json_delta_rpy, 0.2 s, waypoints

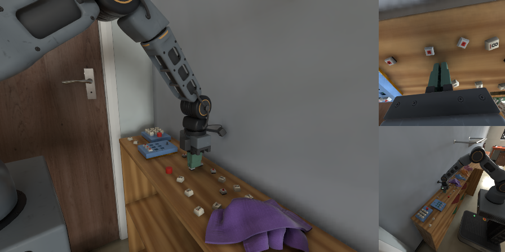R 551 26 30, 0 0 -100, -9 -100 0, 3. Base. Camera 164 -386 318, 63 72 -28, 75 -66 2

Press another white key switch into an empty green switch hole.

{"arm": {"position": {"x": -1.5, "y": 12.4, "z": 18.6}, "grip": 0.00}}
